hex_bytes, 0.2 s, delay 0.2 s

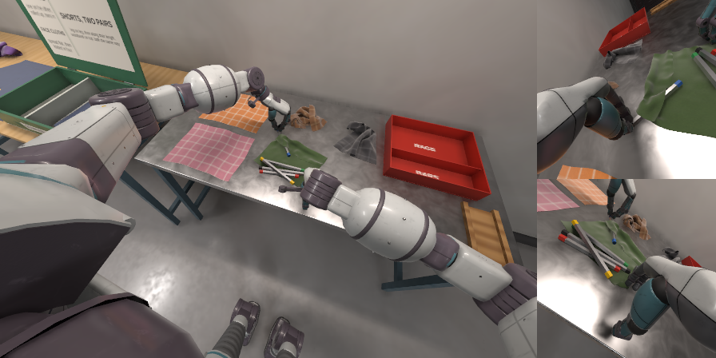R 151 649 350, 4 100 -3, 26 2 97, 90, tips 21 3 153, 30 113 155, 6 113 154. L 48 636 703, 0 100 -1, -100 0 -5, 0, tips 21 -49 153, 29 -66 155, 6 -67 155. Base. Head 24 57. Camera 671, 0 84 54, 100 0 0

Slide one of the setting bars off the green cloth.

8008008008008008003FD8008008008008008008008008008117F68078017FF79CFFF8077F17FC8017F77FB8007E67FF800800800800800
